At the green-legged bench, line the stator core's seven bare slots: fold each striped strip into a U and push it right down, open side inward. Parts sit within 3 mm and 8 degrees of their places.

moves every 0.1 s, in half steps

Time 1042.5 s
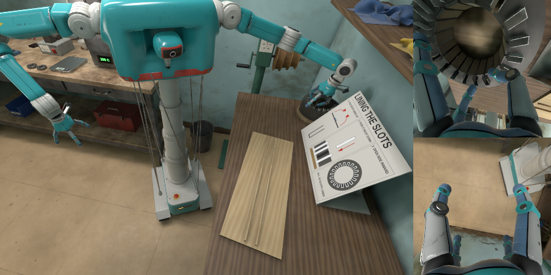C545 R345674420495597523567521429126t500427623i572500623m500572623r428500623e312564434 L648651471481597518561526425033t500523623i596500608m500477623r404500608e598585500

L501462498494500501500
L499456494489500504500
L499454494488500505500
L499456494487500503500
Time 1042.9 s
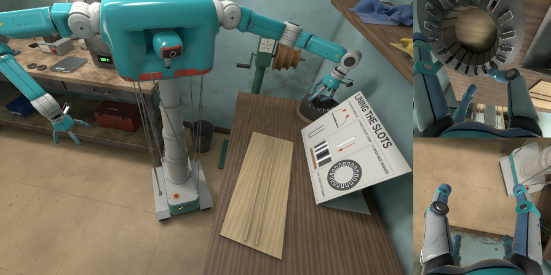C545 R345674420495597523567521429126t500427623i572500623m500572623r428500623e312564434 L648642470479597510560521423033t500523623i596500608m500477623r404500608e599581503

L500472497493500502500
hold
L500498500499500502500
hold
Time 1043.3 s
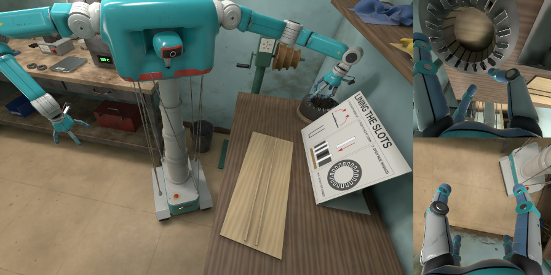C545 R345674420495597523567521429126t500427623i572500623m500572623r428500623e312564434 L648639469478597508560520422033t500523623i596500608m500477623r404500608e599579504

hold
hold
L487510497504500498500
L475524492507500498500
L469530490510500498500
